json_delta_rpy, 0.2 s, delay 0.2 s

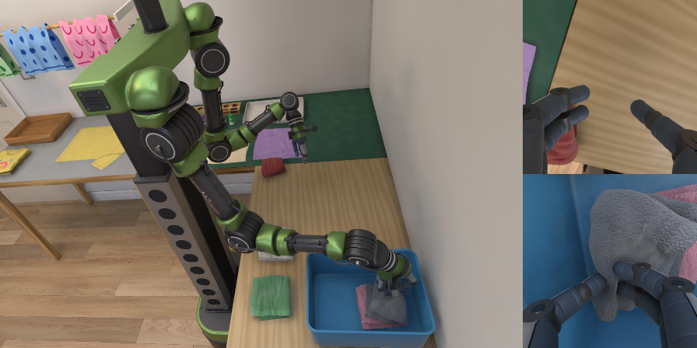R 626 -356 86, 16 0 -99, -99 0 -16, 7, tips 0 -12 143, 12 11 145, -12 13 145. L 349 243 111, 3 -7 -100, 33 -94 7, 42, tips 0 30 145, 12 -29 147, -12 -29 147. Base. Camera 446 -897 1062, -18 73 -66, 98 9 -17

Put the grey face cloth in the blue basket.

{"right": {"position": {"x": 3.6, "y": -0.6, "z": -3.1}, "rotation": {"roll": 0.1, "pitch": -1.4, "yaw": 0.0}, "grip": 0.00}, "left": {"grip": 0.34}}
